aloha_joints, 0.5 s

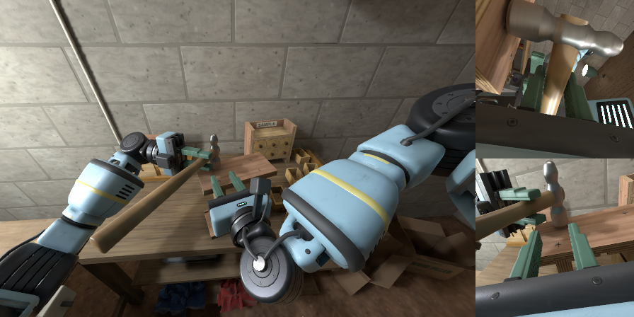R joints 137 15 -119 135 4 -95 -59, 484 5 1079, 95 32 -4, 32 -95 -1, 34. L joints 84 22 -36 76 133 -84 -149, 525 45 1104, -37 -93 0, 9 -3 100, 24. Torso joints 408. Base. Head -4 34. Camera 199 -8 1332, 82 -6 -56, -7 -100 0
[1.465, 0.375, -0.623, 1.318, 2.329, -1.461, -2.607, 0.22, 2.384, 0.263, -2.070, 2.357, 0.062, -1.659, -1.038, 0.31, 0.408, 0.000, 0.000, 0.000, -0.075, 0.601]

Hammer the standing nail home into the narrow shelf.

[1.517, 0.366, -0.593, 1.334, 2.327, -1.460, -2.530, 0.00, 2.386, 0.263, -2.068, 2.357, 0.063, -1.659, -1.039, 0.31, 0.408, 0.000, 0.000, 0.000, -0.071, 0.602]
